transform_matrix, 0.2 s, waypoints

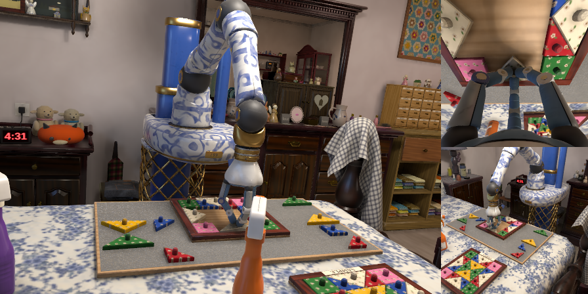R 571 -13 44, 2 -2 -100, 55 83 0, 6, tips 0 -12 146, 9 5 146, -9 5 146. Base. Camera 1343 -388 388, -91 36 -20, 35 93 10
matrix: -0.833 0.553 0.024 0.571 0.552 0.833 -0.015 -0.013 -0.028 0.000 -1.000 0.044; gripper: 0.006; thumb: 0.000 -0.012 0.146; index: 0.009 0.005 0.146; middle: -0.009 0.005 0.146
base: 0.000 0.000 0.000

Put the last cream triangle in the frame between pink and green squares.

matrix: -0.836 0.548 0.024 0.573 0.548 0.836 -0.016 -0.013 -0.029 0.000 -1.000 0.043; gripper: 0.000; thumb: 0.000 -0.007 0.143; index: 0.000 0.000 0.141; middle: -0.002 0.001 0.142
